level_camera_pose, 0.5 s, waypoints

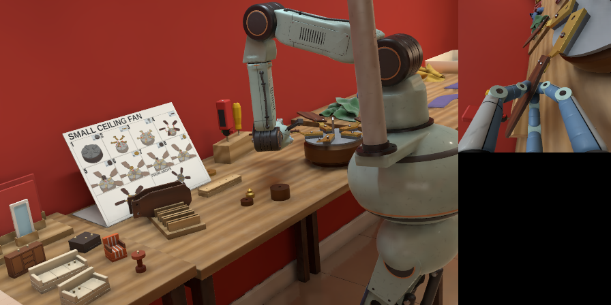R 130 502 1834, 25 21 94, -7 98 -20, 0, tips 0 -13 147, 5 2 145, -4 2 144. Base. Camera 617, -3 29 96, 99 11 0
R533626709525521594493598480000t500500500i500500500m500500500 B500500500

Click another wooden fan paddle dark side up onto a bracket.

R533626708525523594493597478052t500539470i462479454m537479456
